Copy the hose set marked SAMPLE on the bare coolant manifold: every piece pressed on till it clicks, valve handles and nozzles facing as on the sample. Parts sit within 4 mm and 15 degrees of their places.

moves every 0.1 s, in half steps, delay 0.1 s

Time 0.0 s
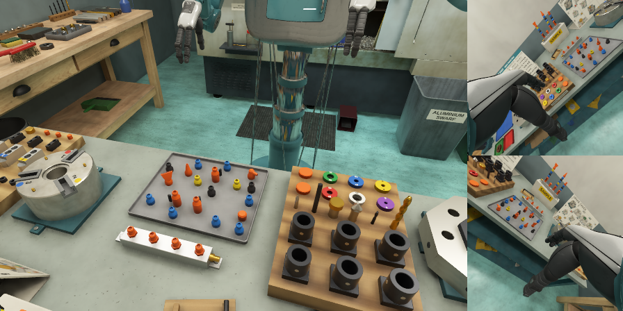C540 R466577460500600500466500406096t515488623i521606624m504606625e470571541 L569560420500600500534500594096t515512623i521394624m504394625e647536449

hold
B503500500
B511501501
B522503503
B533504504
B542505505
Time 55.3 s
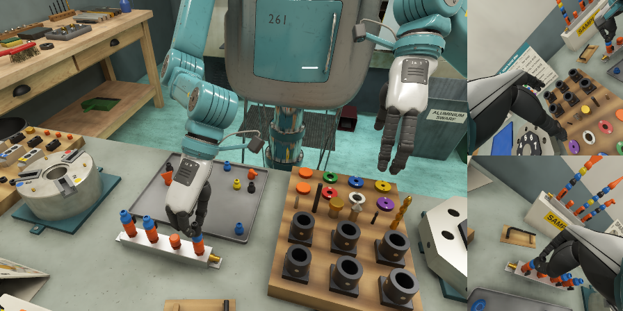C540 R479609323500600498448498414004t514531624i516557625m507544566e465573412 L561576340500600500528500596096t515512623i521394624m504394625e630564376

R500502500i500501500
R498496501t500498500i500502500m500501499
R500484504t500498500i499503500
R499474512t500494500i499508500m500500501
R496476537t500493500i499511500m500500502
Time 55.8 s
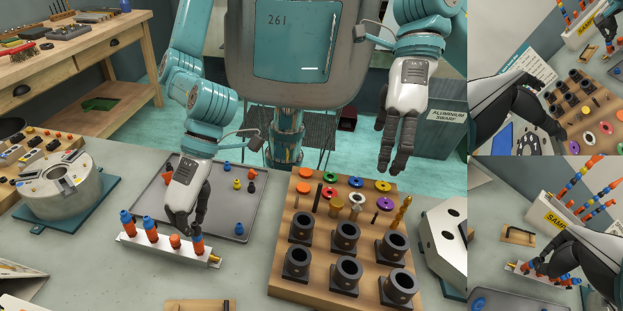C540 R479608323500600500448500415008t514529624i516558625m507545564e464572411 L560576339500600500528500596096t515512623i521394624m504394625e630564375

R490488569t501496500i500510500m500497505
R486506597i500506500m500499504
R483520614m500499507
R485532622m499500506e454534604
R485540622
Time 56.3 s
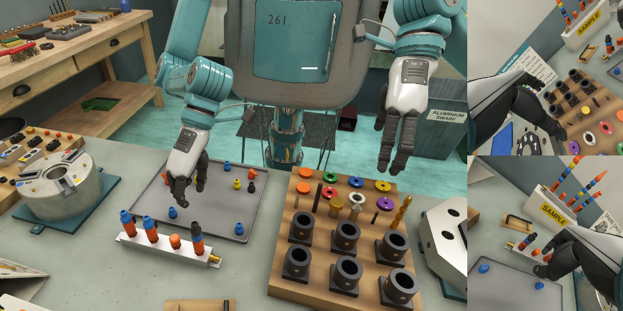C540 R476606342500600499448499415018t515524624i515570625m507543569e456580426 L560576339500600500528500596096t515512623i521394624m504394625e630564376

R485548618
R485552613
R489552594
R492548568
R496542537
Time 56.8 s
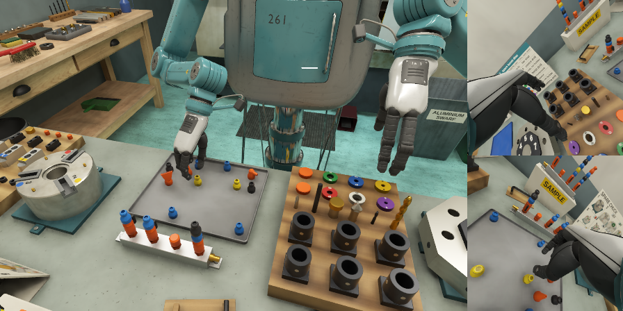C540 R472619372500600500448500414018t515524624i515571625m506543574e447584455 L560576339500600500528500596096t515512623i521394624m504394625e630563376

R499532516
R498518505
hold
R500502500
hold
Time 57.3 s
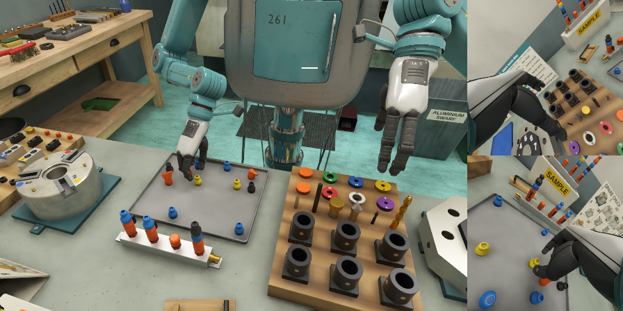C540 R472625378500600500448500415018t515524624i515571625m506543574e446584461 L560576339500600500528500596096t515512623i521394624m504394625e630563376

R502502499t500501501i500499501
R500514500t500503501i500497501e495498498
R500526500t500504500i500496500
R500526500t500505500i500494500
R502518499t500505500i500493500
R500510500t500504500
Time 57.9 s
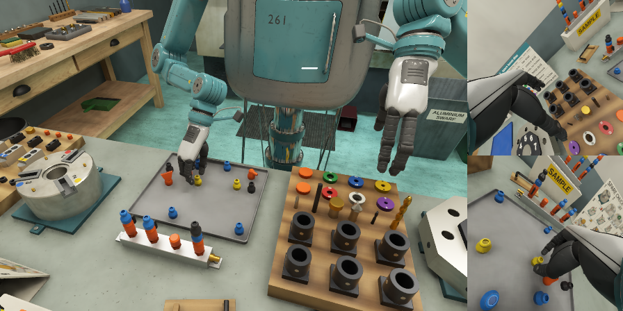C540 R472629378500600500448500415014t515527624i516568626m506543574e446584461 L560576339500600500528500596096t515512623i521394624m504394625e630563376

Rt500504500i500493500
Rt500505500i500493500
Ri501493500
Rt500501500i500497499
R500500500t500506498i501492497
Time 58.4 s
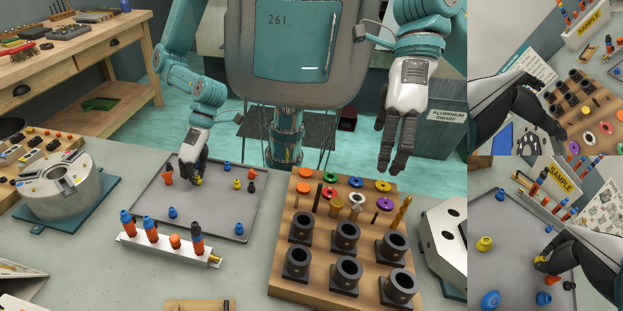C540 R472631378500600500448500415003t515533625i516559627m506543574e446584462 L560576339500600500528500596096t515512623i521394624m504394625e630563376

R500488500t501512496i502487495m501500497
R498472496t502517494i503484494
R494452483
R488440466i503484494m500500497
R477436438m500500497
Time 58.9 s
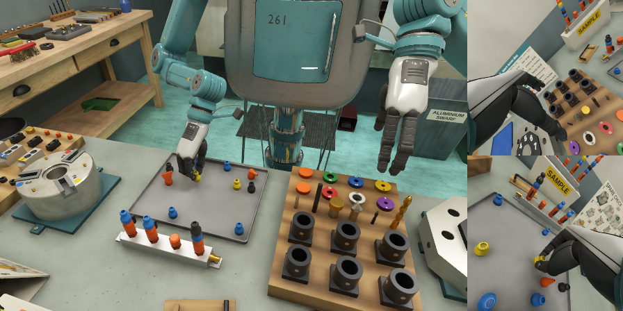C540 R471625376500600500448500415001t516534624i516557626m507543571e445584460 L560576339500600500528500596096t515512623i521394624m504394625e630563376

R468438413t501515495m500500497
R464444400m500500497e495480410
R462454396
R460460393t502515495m500500497
R461466395
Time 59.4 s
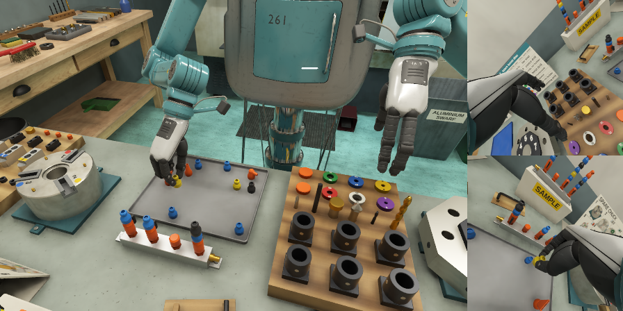C540 R463610354500600501448500415001t515534624i517557626m507543567e445580439 L560576339500600500527500596096t515512623i521394624m504394625e630563376

R465476408
R471484425m500501498
R480494449
R488502470
R493504486
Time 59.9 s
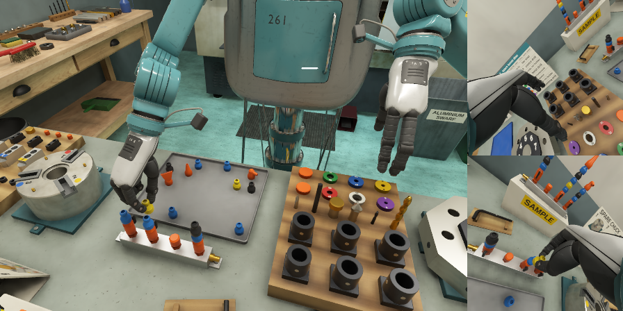C540 R455604332500600501448501415001t515534624i517557626m507544564e447573421 L560576339500600500528500596096t515512623i521394624m504394625e630563376

hold
hold
hold
R501514502
R501528502
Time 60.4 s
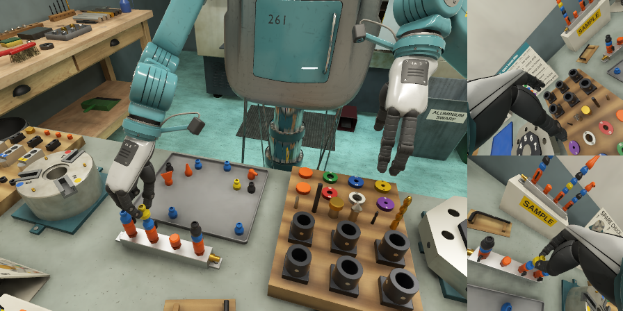C540 R454605330500600500448500415001t515534624i517557626m507544563e448572420 L560576339500600500528500596096t515512623i521394624m504394625e630563376

R501532502
R499528503
R499534507
R500544509
R498544510t501513496i501487495
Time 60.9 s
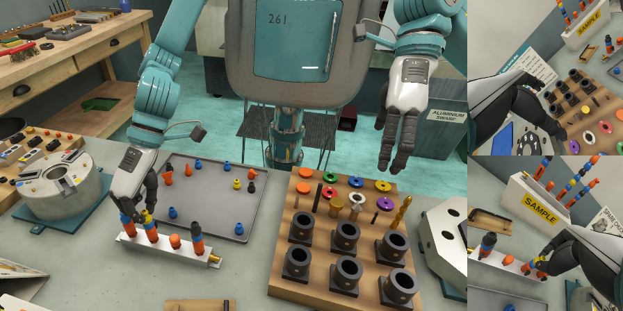C540 R454609330500600498448498414002t515534624i517557626m507544563e449573422 L561576340500600500528500596096t515512623i521394624m504394625e630563376

Rt501507498i500492497m500500501
Ri500493498m500500503
hold
R497538508t501506499i501494499
R498524505t500502500i500498499m500500499
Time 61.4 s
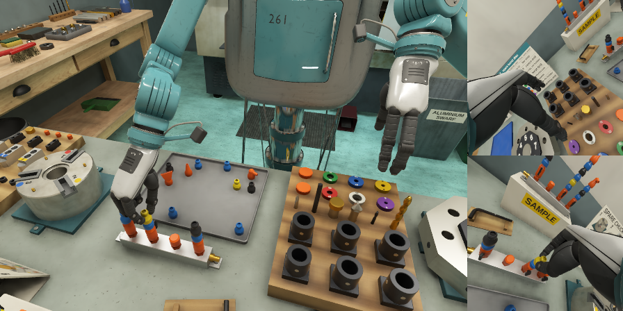C540 R454609330500600497448498414003t514533624i516557626m507544566e449574422 L561576340500600500527500596096t515512623i521394624m504394625e630563376

R497510504t500499500i500500499m500500498
R498504501t500498500i500501500e494494496
R498496501t500498500i500502500
R499486503t500497500i499503500
R499474507t500494500i499508500m500500501
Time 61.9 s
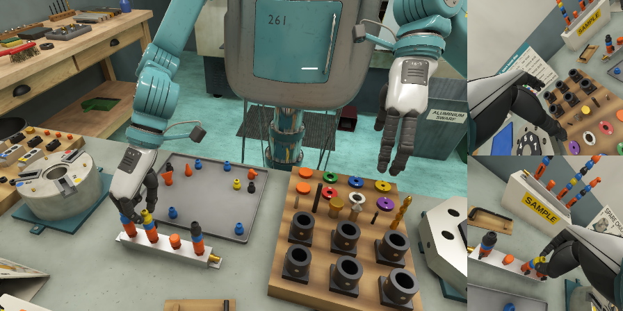C540 R454608330500600500448500415006t514530624i516559625m507544564e448573421 L560576339500600500528500596096t515512623i521394624m504394625e630564375

R498468528t501493500i500511500m500501504
R495470555t501495500i500509500m500500505
R494488585i500505500m500500503
R494508605m499499506
R496524613
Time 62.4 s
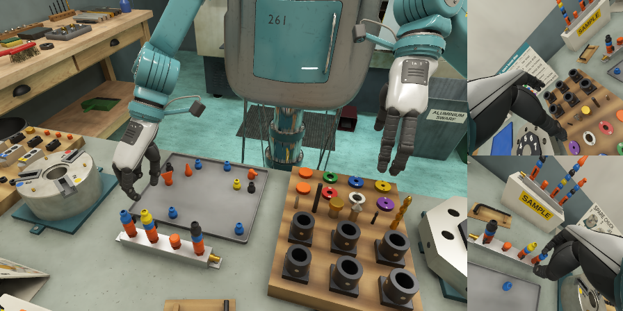C540 R453603344500600500448500415018t515524624i515570625m507544569e443575429 L560576339500600500528500596096t515512623i521394624m504394625e630563376

R496532613m500500502
R493538612m500500502e466498611
R494542609
R493548607
R494552600
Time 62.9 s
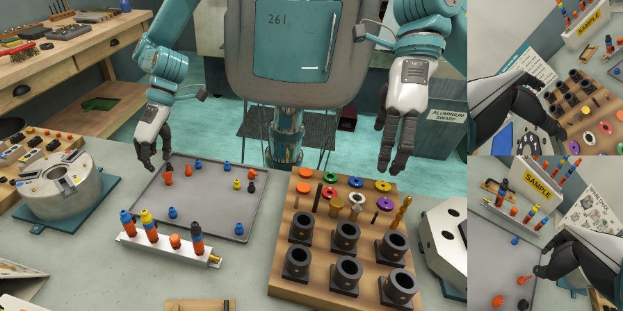C540 R452612374500600500448500415018t515524624i515570625m506543574e434576458 L560576339500600500528500596096t515512623i521394624m504394625e630563376

R496550581
R498548561
R497540535
R498530514
R500516504
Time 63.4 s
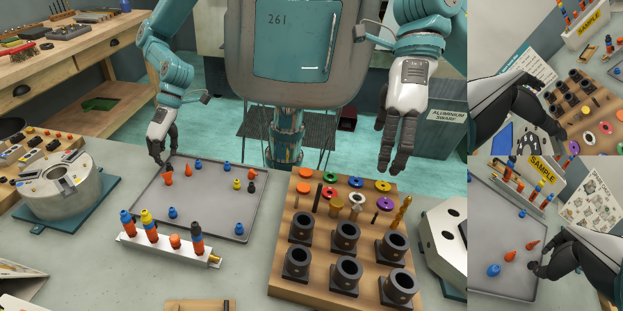C540 R451624391500600500448500415018t515523624i515570625m506543574e432572478 L560576339500600500528500596096t515512623i521394624m504394625e630563376

hold
R502502499
hold
R499502498t501502500i500497500
R497514499t501504500i500495500
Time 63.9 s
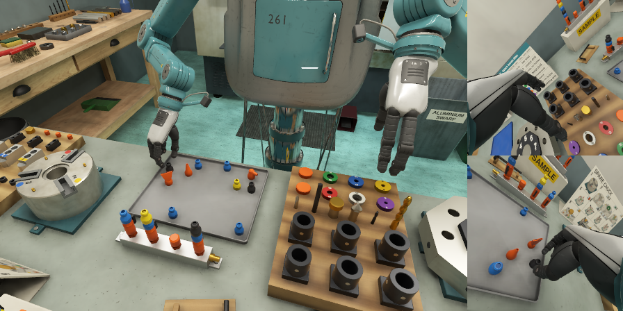C540 R451626391500600500448500415018t515524624i515570625m506543574e433572479 L560576339500600500528500596096t515512623i521394624m504394625e630563376

R496526502t500504500
R499526503i500495500
R498520501t500503500i500495500
R500510500t500503500i500495500
Ri500495500
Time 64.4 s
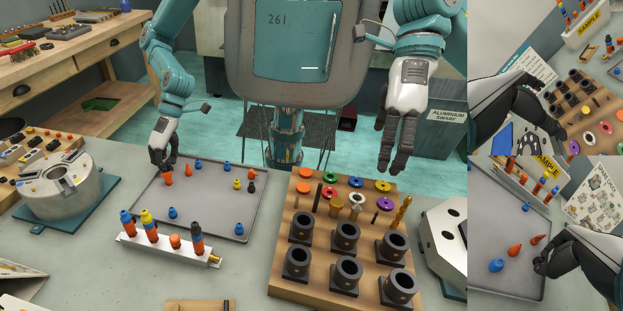C540 R450631391500600500448500415010t515528624i516563626m506543574e434573479 L560576339500600500528500596096t515512623i521394624m504394625e630563376

Rt500503500i501495500
R500500500t500503500i501495500
Rt500503500i501494500
R500498500t500499500i500497500
R500488500t500505499i500494498m500500499
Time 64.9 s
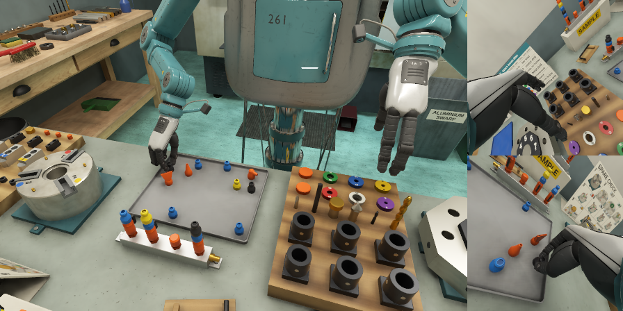C540 R450631391500600500448500415004t515531624i516558626m506544574e435573479 L560576339500600500528500596096t515512623i521394624m504394625e630563376

R498476496t501511497i502489495m500500497
R497458484t501516495i502486494e482490482
R495444467m500500497
R491440440t501516495i502486495m500500497
R487442417m500500497
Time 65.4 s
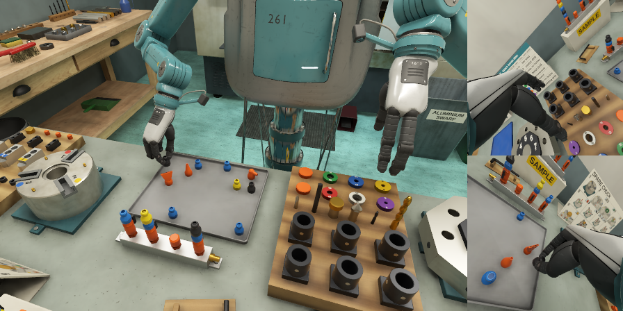C540 R450621386500600500448500415002t515532624i516555625m506544571e432572476 L560576339500600500528500596096t515512623i521394624m504394625e630563376

R486450405m500500497
R485458399i503485494m500500497
R484464397
R484468397m500500497
R483472395
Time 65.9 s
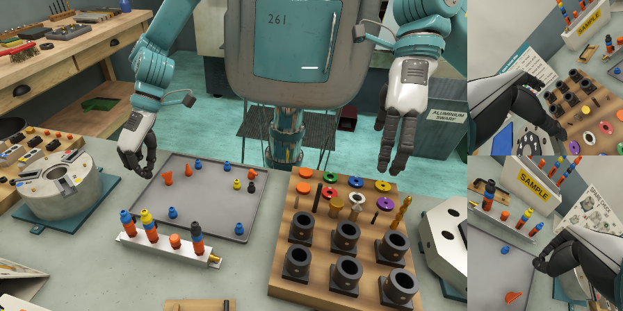C540 R446610363500600501448501415002t515533624i517555626m506544567e434575451 L560576339500600500527500596096t515512623i521394624m504394625e630563376

R484476397m500500497
R486482409
R488490428
R493498452t502515495m500501499
R495502471
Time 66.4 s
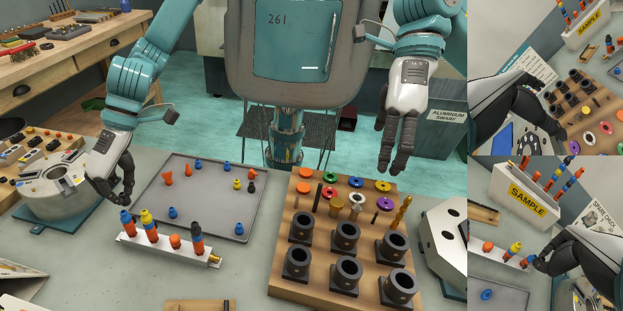C540 R442604336500600501448501415002t515533624i517555626m506544563e440572428 L560576339500600500528500596096t515512623i521394624m504394625e630563376

R498502486
hold
hold
hold
R498514501
R497528499e498502505
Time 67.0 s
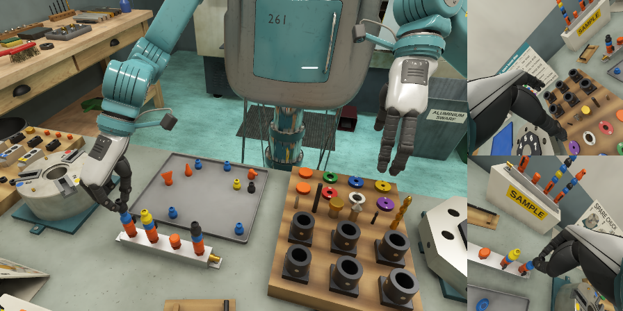C540 R442604334500600500448500415002t515533624i517555626m506545563e441571425 L560576339500600500528500596096t515512623i521394624m504394625e630563376

R500532500
R499528503
R501532506
R500544509
R500544509t501513497i501487495
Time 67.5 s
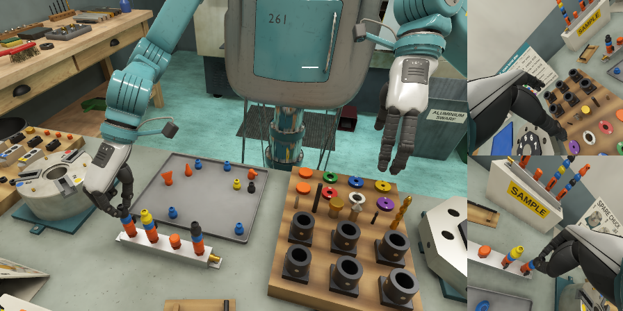C540 R441609333500600498448498415002t515532624i517555625m506545563e441571426 L561576339500600500528500596096t515512623i521394624m504394625e630563376

Rt501508498i500493497m500500501
Rt501506499i500495498m500499503
hold
Rm500499504
R498532505t502504500i501496499m500500502
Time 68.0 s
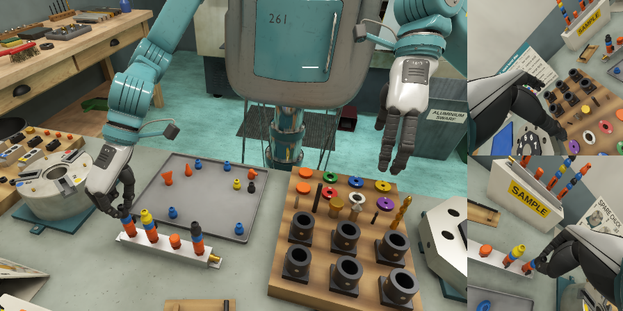C540 R442610334500600498448498414003t514532623i516555625m506544565e441572427 L561576340500600500528500596096t515512623i521394624m504394625e630563376

R497520504t500501500i500498500m500500499
R497506499t500499500i500500499
R497498499t500498500i500501500
R499492498t500497500i500502500
R500480500t500497500i500504500
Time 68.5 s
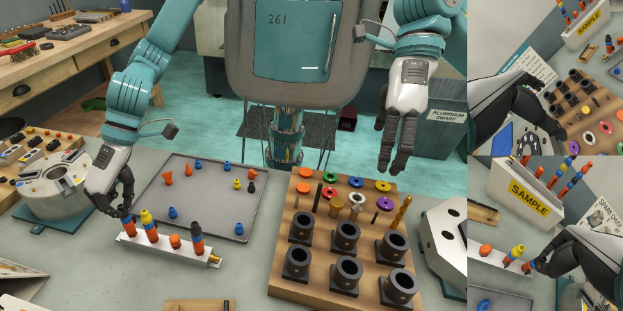C540 R441610334500600500448500415003t514531623i516555625m506544565e441572426 L560576339500600500528500596096t515512623i521394624m504394625e630563376

R503470507500498500500t500494500i499508500m500500501
R515466531500494500500t501493501i499513500m500501504
R527470558500488500500t501496501m500500504
R538486586500484500500i499506500
R550504605500482500500m500500502
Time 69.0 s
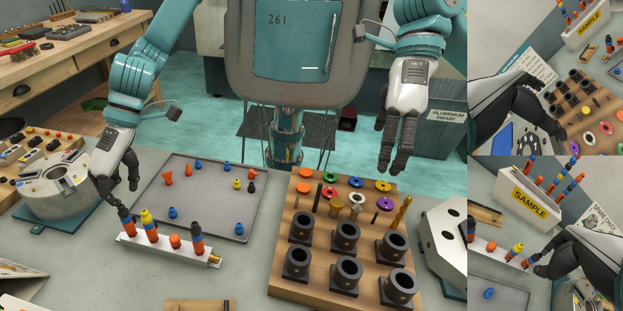C540 R444602340500600500452500412018t514523624i516568625m507544568e438572431 L560576339500600500528500596096t515512623i521394624m504394625e630563376

R554520614500480500500m500500502e473512597
R555528616502480499500m500500502e474504599
R554536614502482499500t501500500m500500502e482500597
R553540612502482499500m500500502
R551548608502480499500m500500502
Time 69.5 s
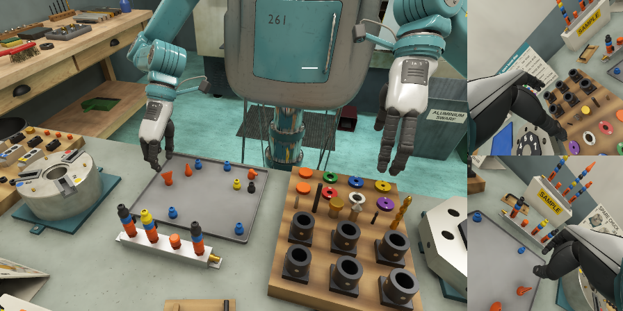C540 R458607369500600499468499405018t514524624i515570625m507544571e432574456 L560576339500600500528500596096t515512623i521394624m504394625e630563376

R550554600502480499500m500500502
R541556582502482499500m500500502
R528554560500486500500
R515546531500492500500
R506534513
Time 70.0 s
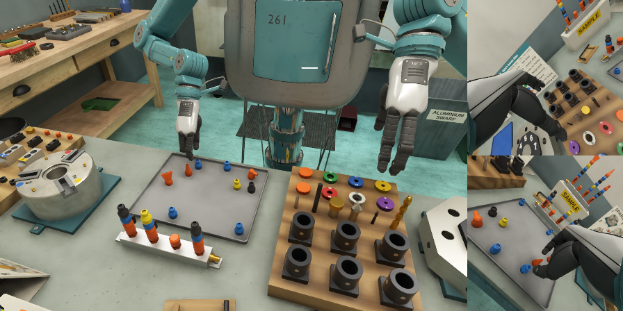C540 R469619391500600500483500402018t515523625i515570625m507544573e431571477 L560576339500600500528500596096t515512623i521394624m504394625e630563376

R501518502
R500506500
hold
hold
R500514500t500506500i500496501
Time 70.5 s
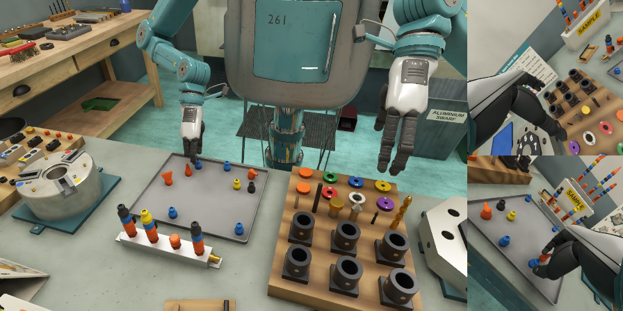C540 R470625394500600500485500401018t515523625i515570625m507544574e432572479 L560576339500600500528500596096t515512623i521394624m504394625e630563376

R500528500
R500528500i500496500
R500520500t500505500i501493500
Rt500504500i501493500
Rt500504500
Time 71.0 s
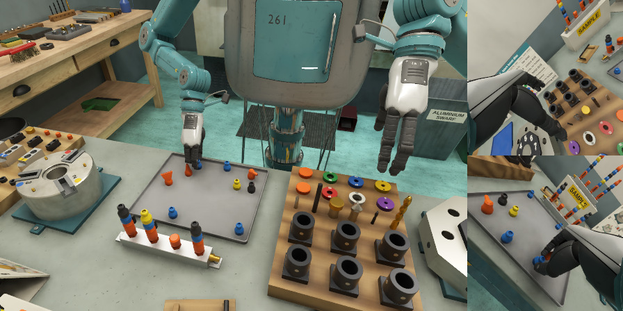C540 R470631394500600500485500401010t515530625i515565626m507544574e434573479 L560576339500600500528500596096t515512623i521394624m504394625e630563376

Rt500505500i501493500
Ri500493500
Rt500502499i500496499
R498500501t500508497i501491496m500500499
R498488501t501515495i502486494m500500497
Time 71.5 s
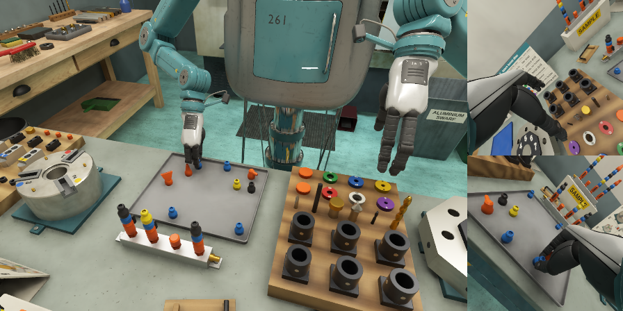C540 R470631394500600500485500401003t515533625i516558626m507544574e434573479 L560576339500600500528500596096t515512623i521394624m504394625e630563376

R498472496t502517494i503485493
R496452482i503485494m500500497e480490476
R491438462m500500497e478492459
R484432433m500500497
R478434406m500500497
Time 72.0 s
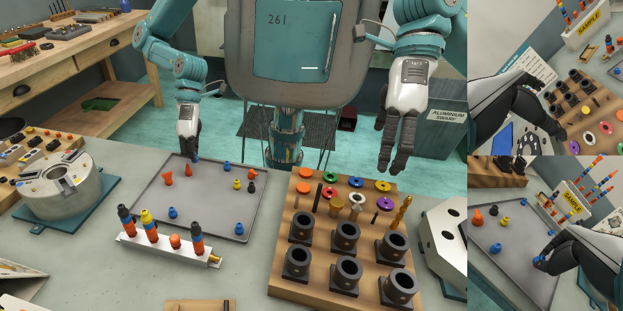C540 R469620389500600500485500401001t515535624i517557625m507544569e431571475 L560576339500600500528500596096t515512623i521394624m504394625e630563376

R474442393
R471450388i502484494m500500497
R472458385
R471462383
R470468381m500500497
